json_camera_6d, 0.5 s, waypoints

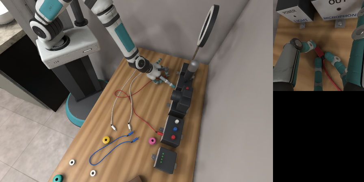R 174 -95 876, 69 22 69, -68 53 51, 31, tips 0 -24 147, 111 -36 131, 15 19 146, -15 19 146, -113 -37 129. Camera 719, -1 -53 -85
{"arm": {"position": [0.174, -0.095, 0.876], "rotation": [0.259, 0.818, -0.513, -0.679, 0.532, 0.506], "gripper": 0.031, "thumb": [0.000, -0.024, 0.147], "index": [0.111, -0.036, 0.131], "middle": [0.015, 0.019, 0.146], "ring": [-0.015, 0.019, 0.146], "little": [-0.113, -0.037, 0.129]}}

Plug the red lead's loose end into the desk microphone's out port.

{"arm": {"position": [0.173, -0.092, 0.881], "rotation": [0.258, 0.819, -0.512, -0.682, 0.530, 0.504], "gripper": 0.011, "thumb": [0.000, -0.012, 0.146], "index": [0.113, -0.036, 0.128], "middle": [0.008, 0.010, 0.147], "ring": [-0.008, 0.011, 0.146], "little": [-0.112, -0.037, 0.130]}}
